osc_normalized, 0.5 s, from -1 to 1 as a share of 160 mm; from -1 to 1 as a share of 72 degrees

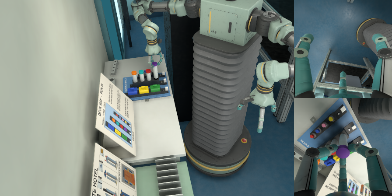R 301 -338 178, 0 0 -100, 36 93 0, 29, tips 0 -23 146, 20 11 146, -19 11 147. L 455 382 272, 0 0 -100, 0 -100 0, 142, tips 0 82 147, 71 -41 147, -71 -41 147. Base. Camera 1297 593 1136, -51 -53 -67, -65 75 -11

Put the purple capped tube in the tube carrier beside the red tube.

[0.002, -0.003, -0.056, -0.007, -0.005, 0.007, 0.80, 0.000, 0.000, 0.000, 0.000, 0.000, 0.000, 0.000, 0.000, 0.000, 0.000, 0.000, 0.000, 0.000, 0.000, 0.000, -1.00, 0.000, 0.000, 0.000, 0.000, 0.000, 0.000, 0.000, 0.000, 0.000, 0.000, 0.000, 0.000]
